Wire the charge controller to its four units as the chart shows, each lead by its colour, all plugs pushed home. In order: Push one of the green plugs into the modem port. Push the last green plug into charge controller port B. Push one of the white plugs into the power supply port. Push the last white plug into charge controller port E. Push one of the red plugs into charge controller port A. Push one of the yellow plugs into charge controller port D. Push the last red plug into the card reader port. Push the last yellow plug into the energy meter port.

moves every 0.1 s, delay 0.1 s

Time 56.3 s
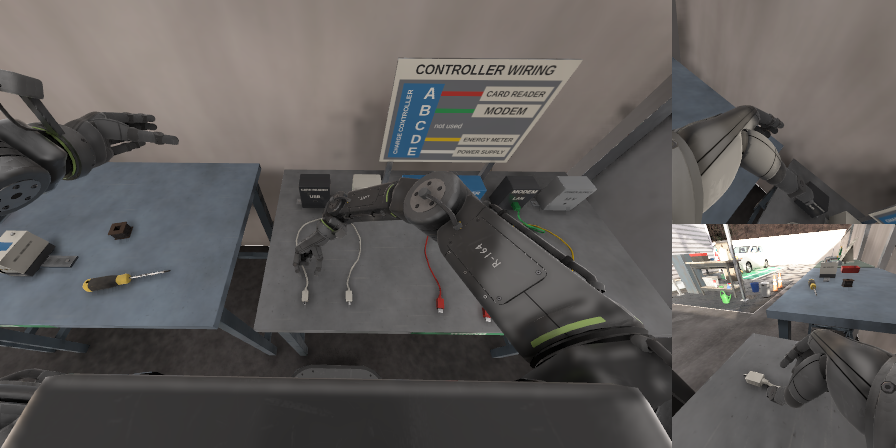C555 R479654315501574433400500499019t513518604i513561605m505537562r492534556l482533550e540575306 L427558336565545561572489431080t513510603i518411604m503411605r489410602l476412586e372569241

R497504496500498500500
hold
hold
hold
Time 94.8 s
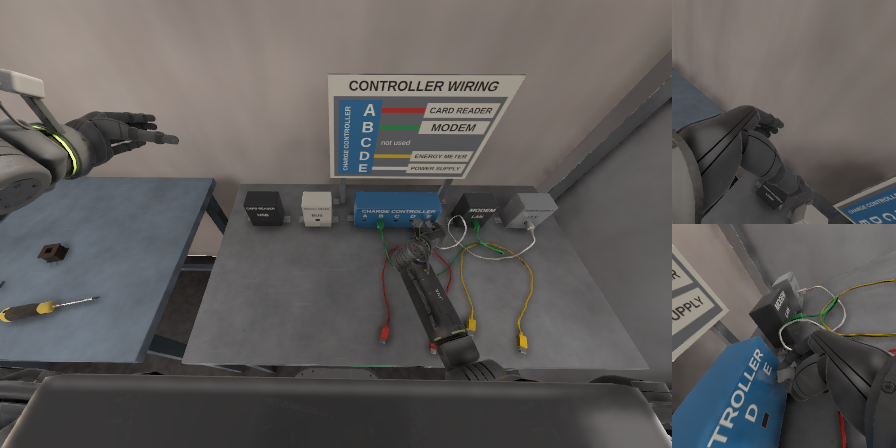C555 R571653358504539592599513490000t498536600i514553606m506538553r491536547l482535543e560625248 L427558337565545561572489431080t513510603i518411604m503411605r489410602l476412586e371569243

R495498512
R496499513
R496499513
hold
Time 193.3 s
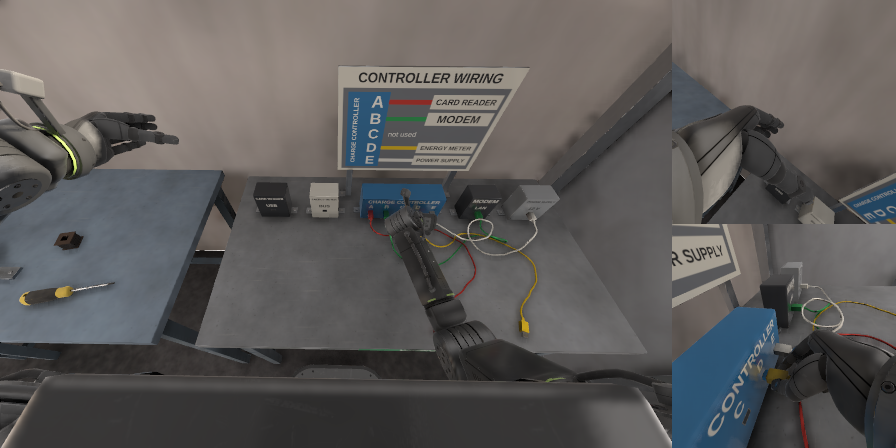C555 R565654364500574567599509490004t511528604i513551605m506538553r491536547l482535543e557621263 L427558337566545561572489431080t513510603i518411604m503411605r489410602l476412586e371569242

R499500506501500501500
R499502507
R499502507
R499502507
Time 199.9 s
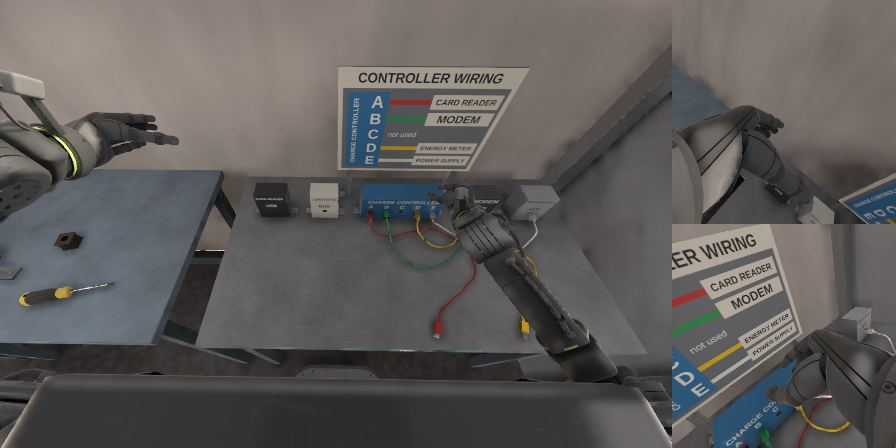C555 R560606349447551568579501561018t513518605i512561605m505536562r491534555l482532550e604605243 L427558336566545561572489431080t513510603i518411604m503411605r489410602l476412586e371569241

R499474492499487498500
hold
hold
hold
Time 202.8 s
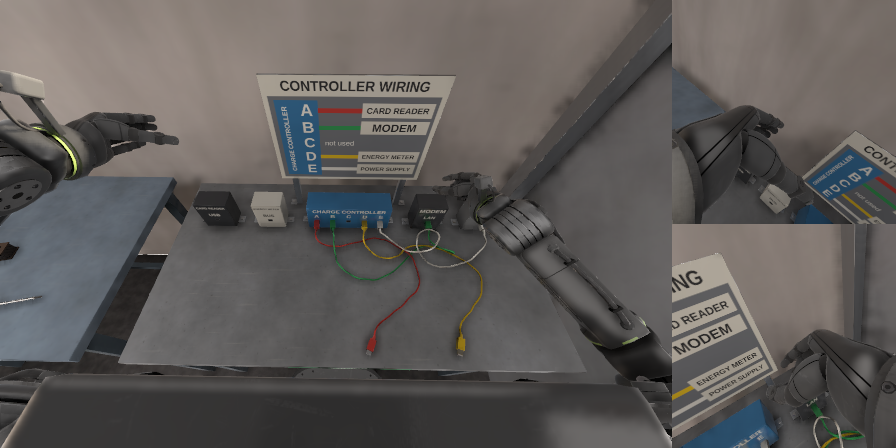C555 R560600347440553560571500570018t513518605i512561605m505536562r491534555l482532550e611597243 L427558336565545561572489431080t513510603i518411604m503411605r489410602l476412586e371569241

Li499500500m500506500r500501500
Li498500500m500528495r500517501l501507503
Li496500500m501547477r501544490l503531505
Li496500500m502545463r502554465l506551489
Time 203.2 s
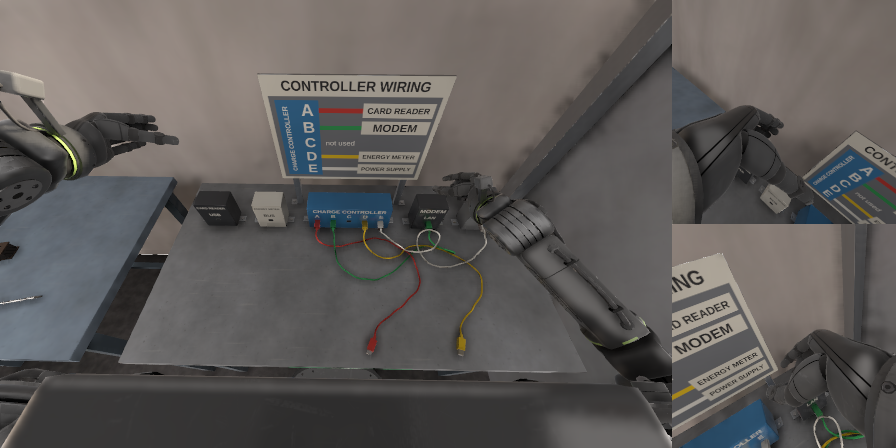C555 R560600347440553560571500570018t513518605i512561605m505536562r491534555l482532550e611597244 L427558336565545561572489431079t513510603i516411604m503427604r489419603l477416588e371569241

Lm502526466r502539456l505547465
Lm501509480l504526460
Lm500502492l501506475
Lm500501495l500499491
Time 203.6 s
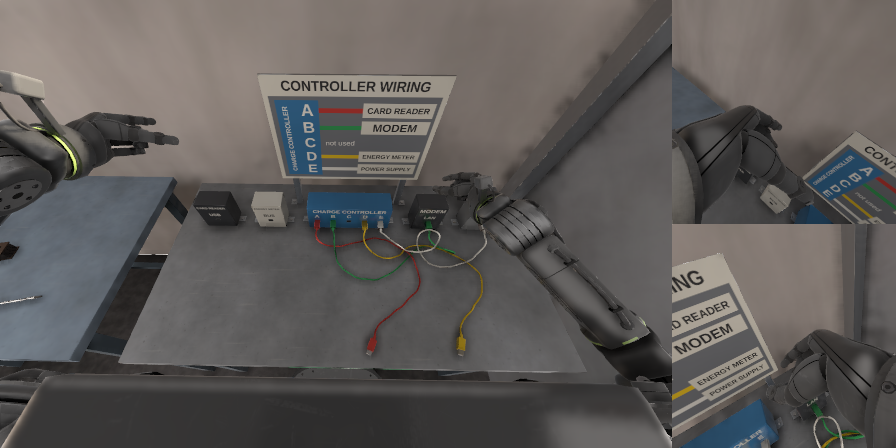C555 R560600347440553560571500570018t513518605i512561605m505536562r491534555l482532550e611597244 L427558336565545561572489431060t513511603i513412604m505463567r492467560l482468555e371569241

L501500498500501500500t500498501i500503501m500500496r500499496l500499497
L505504496501504501500t500492501i500508501
L510510494502509501500t500489501i500512501
L517517490502515502500t500488501i500511500r500500499
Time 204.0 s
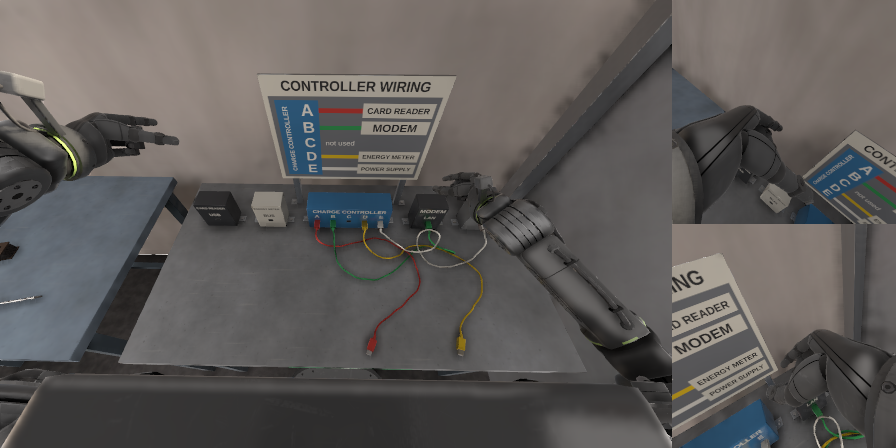C555 R560600347440553560571500570018t513518605i512561605m505536562r491534555l482532550e611597244 L428559336567545560570490429054t513507604i513418606m505464562r492466556l482467550e372571241

L523523488503519502500
L526526486503522502500i500506499
L528527485504524502500t500497498i500510499
L528527485504525503500t500493499i500505500
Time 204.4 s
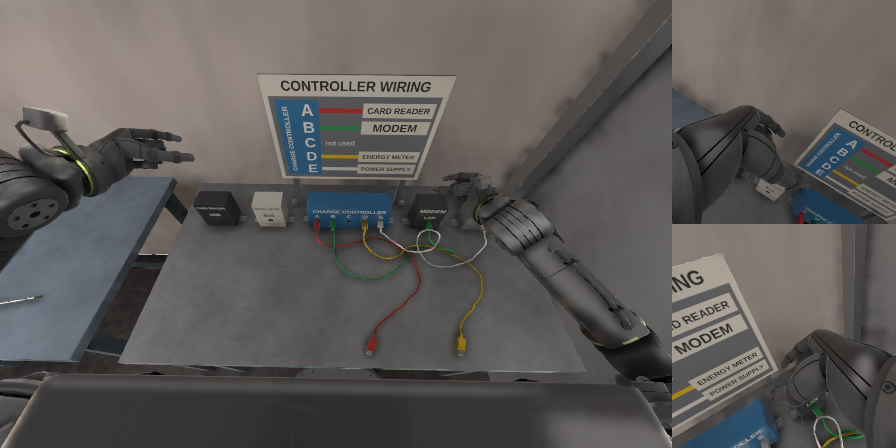C555 R560600347440553560571500570018t513518605i512561605m505536562r491534555l482532550e611597244 L435566332577545546554493416038t513496605i513429605m505464562r492466556l482467550e374579236

L529527485504525503500t500490500i500505500
L529528485504524503500t500496500i500505500e498494494
L529528485504524502500t501480497i502524495m500500498r500500498l500500498
L529528485503524502500t500498500i500501500m501500500r500501500l500501500
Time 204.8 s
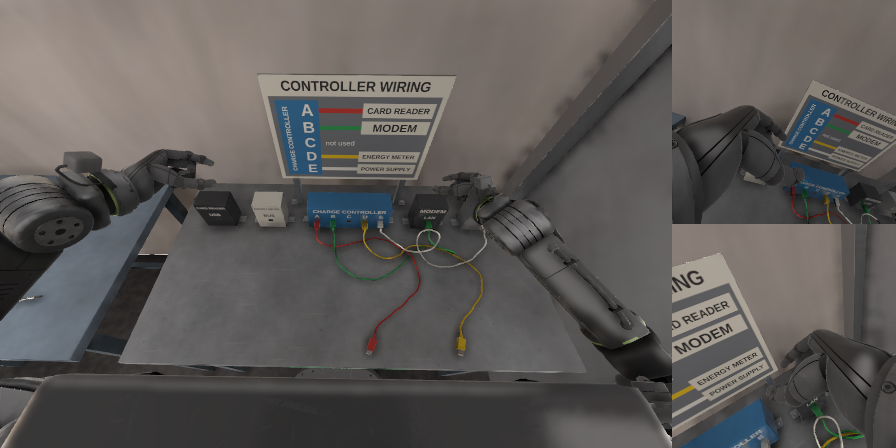C555 R560600347440553560571500570018t513518605i512561605m505536562r491534555l482532550e611597244 L445575327585546525529499404026t513489605i513437605m505464562r492466555l482467550e374578234

L529528486503525503500t500493499i500504499r500501500l501500500
L529528486503525503500t499505501i498488502m500500501r500500501l500500501
L529528486504524503500i499494501e495483522
L528528486504524503500e502504521
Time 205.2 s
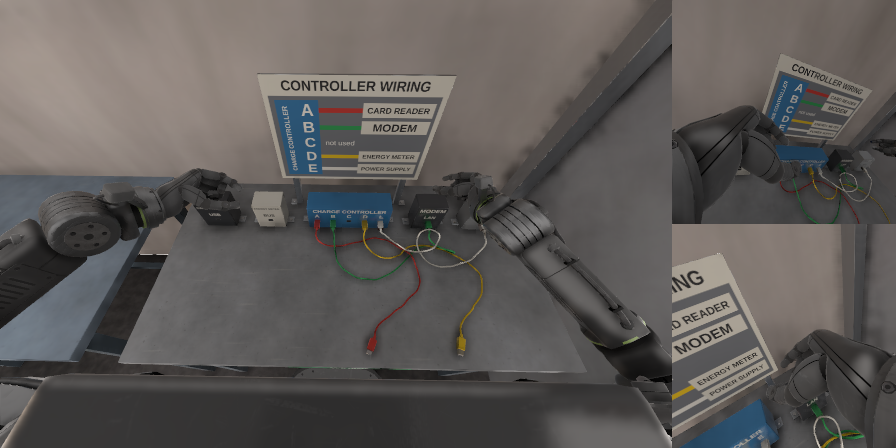C555 R560600347440553560571500570018t513518605i512561605m505536562r491534555l482532550e611597244 L455585322588548503501503400018t513482604i513440605m506464562r492467555l482467550e372571238

L528528486504524503500t500502500
L530527485504525503500
L532527485504525503500
L532527485504525503500
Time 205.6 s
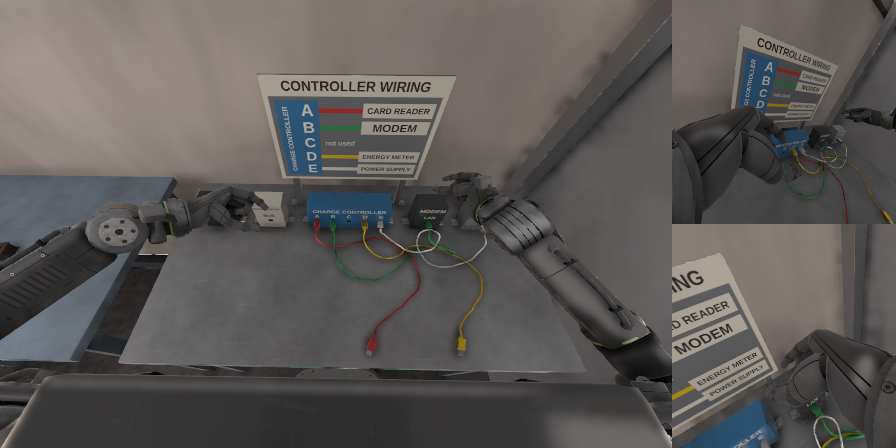C555 R560600347440553560571500570018t513518605i512561605m505536562r491534555l482532550e611597244 L464594317584551482475507403022t513485604i513437606m505464562r492466556l482467550e376582244

L532527485504525503500
L532527485504525503500
L532527485504525503500
L531527484504525503500
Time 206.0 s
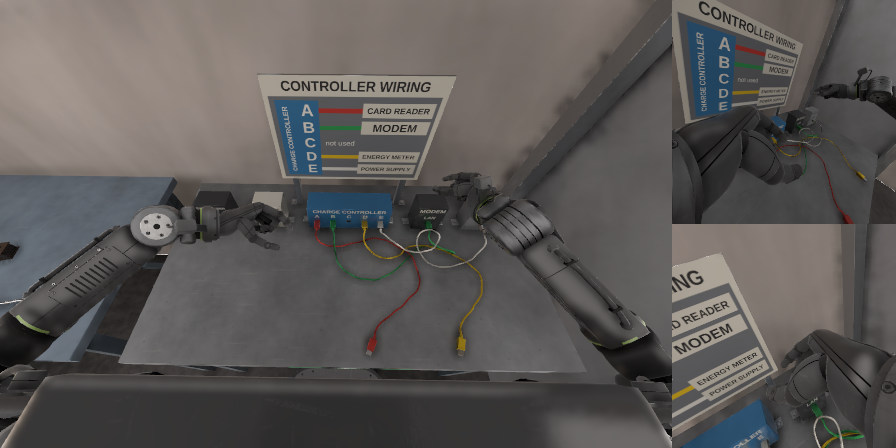C555 R560600347440553560571500570018t513518605i512561605m505536562r491534555l482532550e611597243 L474604312575554462449509414022t513485604i513437606m505464562r492466556l482467550e384594251

L531527484504525503500
L531527485504524504500
L532527485504524504500
L532527485504524503500
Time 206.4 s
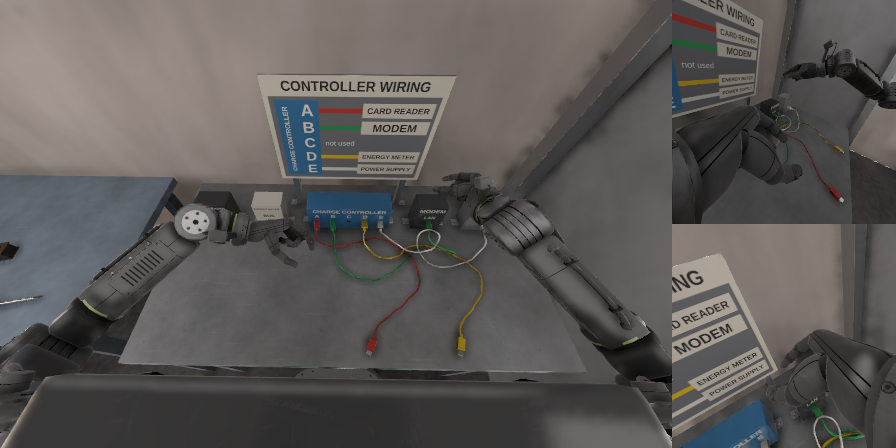C555 R560600347440553560571500570018t513518605i512561605m505536562r491534555l482532550e611597243 L483613306560559446428511432022t513485604i513437606m505464562r492466556l482467550e394602260

L532527484504525503500
L532527484504525503500e533512529
L532527484504524503500e530505533
L532527484504524503500e527498536
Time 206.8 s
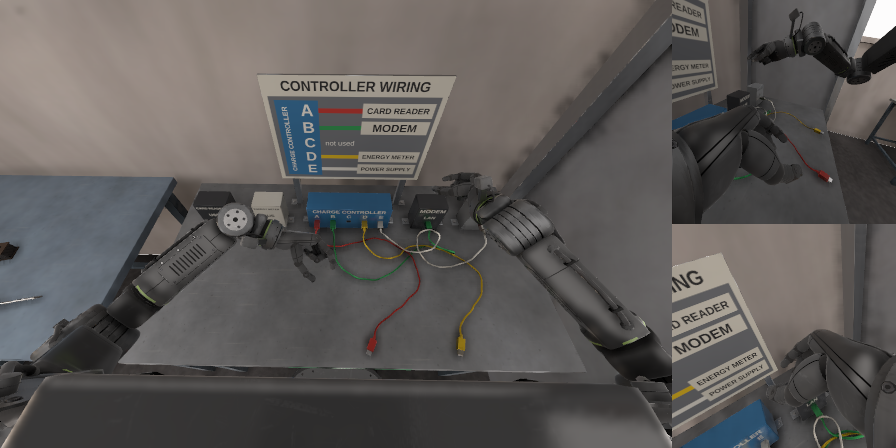C555 R560600347440553560571500570018t513518605i512561605m505536562r491534555l482532550e611597243 L493622301541563434411510455022t513485604i513437606m505464562r492466556l482467550e404607269

L531527484504524503500e527493539
L531527484504524503500e530491540
L531528484504524503500e534489539
L531528484505524503500e538489538
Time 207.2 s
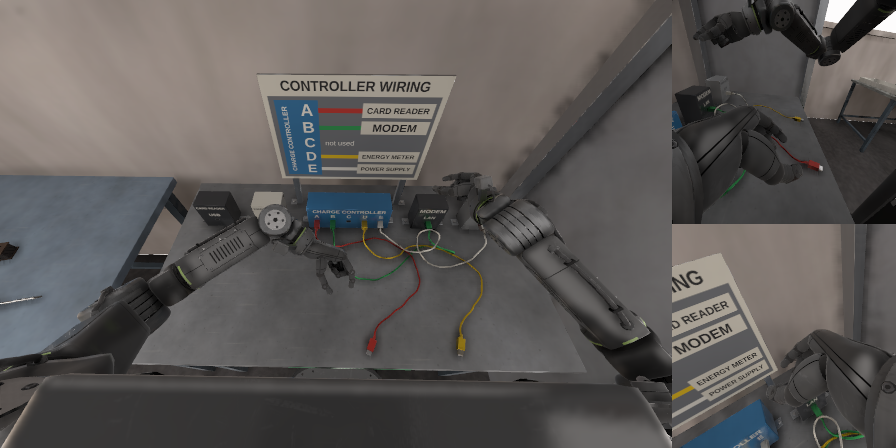C555 R560600346440553560571500570018t513518605i512561605m505536562r491534555l482532550e611597243 L503631296520566428402509481022t513485604i513437606m505464562r492466556l482467550e414604281

L531528483505524503500e542487536
L530528483505524503500e547487534
L530528483505524503500e552486531
L530529484504524503500e557486527
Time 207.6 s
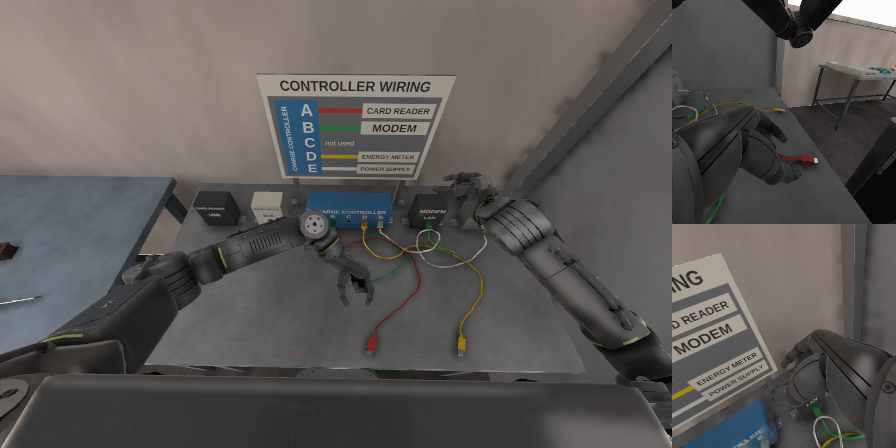C555 R560600346440553560571500570018t513518605i512561605m505536562r491534555l482532550e610597243 L513641290498570428401506509022t513485604i513437606m505464562r492466556l482467550e428601292

L529529484504524503500e561486522
L526526485504522503500e559487516
L523523487504518502500e555489509
L519519489504513501500e544491504
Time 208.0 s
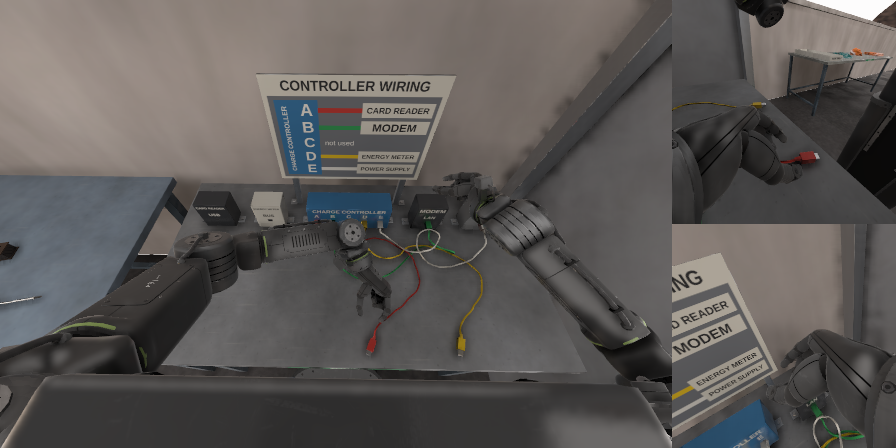C555 R560600346440553560571500570018t513518605i512561605m505536562r491534555l482532550e610597243 L521650285477572434406502534022t513485604i513437606m505464562r492466556l482467550e447596298

L514516491503508501500e533496500
L508510494e520499499
L504505497e510500499
hold
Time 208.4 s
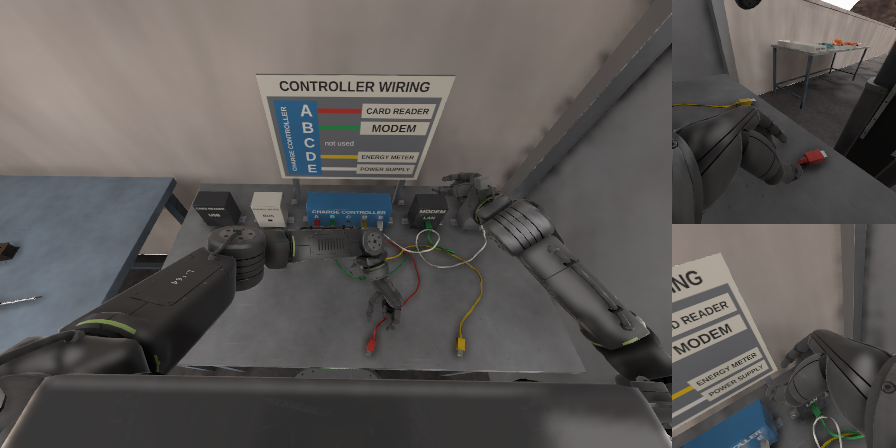C555 R560600346440553560571500570018t513518605i512561605m505536562r491534555l482532550e610597243 L525656283470573438410500543022t513485604i513437606m505464562r492466556l482467550e455596298

hold
hold
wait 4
L498499498
hold
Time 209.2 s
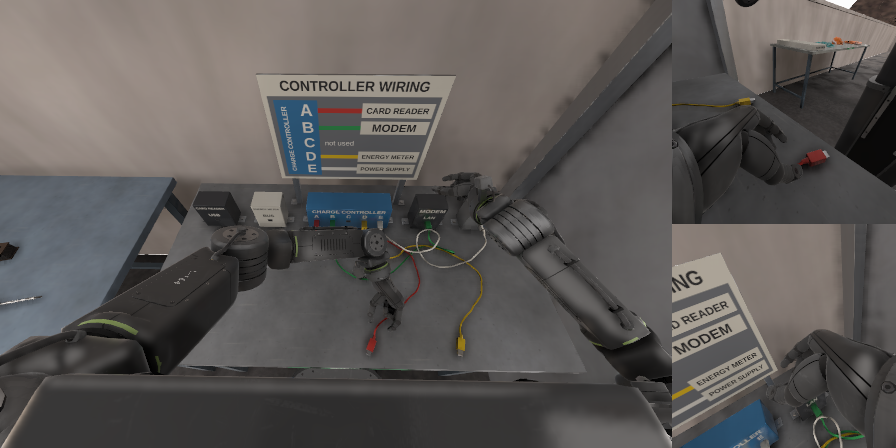C555 R560600346440553560571500570018t513518605i512561605m505536562r491534555l482532550e610597243 L526656283470573439410500543022t513485604i513437606m505464562r492466556l482467550e455595298

hold
hold
L495502494500498501500
L492504489501496502500
